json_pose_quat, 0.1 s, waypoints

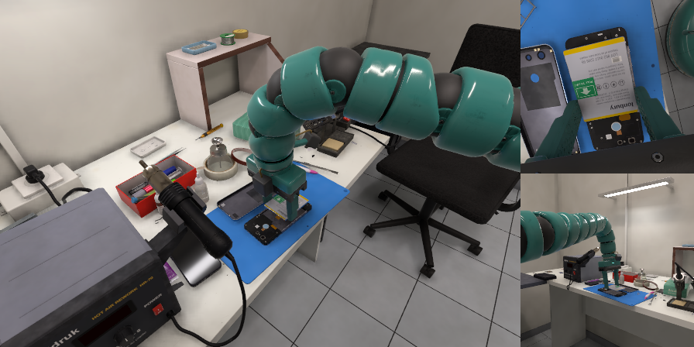R 488 386 41, 9 -11 -99, -78 -63 0, 60. Camera 75 454 472, 77 -6 -64, -9 -100 -2
{"arm": {"position": [0.488, 0.386, 0.041], "rotation": [0.028, 0.901, -0.429, 0.065], "gripper": 0.060}}

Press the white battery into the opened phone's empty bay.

{"arm": {"position": [0.487, 0.387, 0.032], "rotation": [0.028, 0.901, -0.428, 0.065], "gripper": 0.051}}
